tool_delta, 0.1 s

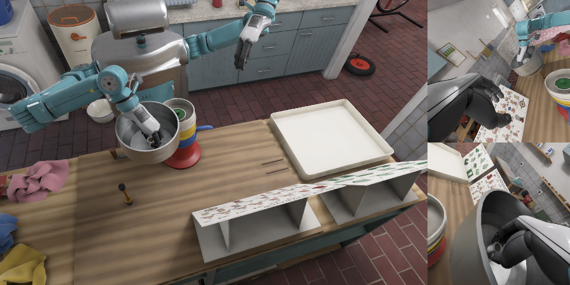R -179 634 501, -8 99 6, 79 10 -61, 16, tips 15 32 123, 25 62 125, 6 64 126. L 112 453 677, -7 98 -16, 41 18 90, 37, tips 15 -21 124, 24 -73 125, 7 -73 125. Base. Camera 1767, 3 79 61, 100 -4 0

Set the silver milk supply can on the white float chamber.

R550484482500499492486t502524490i497487495m500486494 L500500500500500500499t500500500i500500500m500501500 B500500500
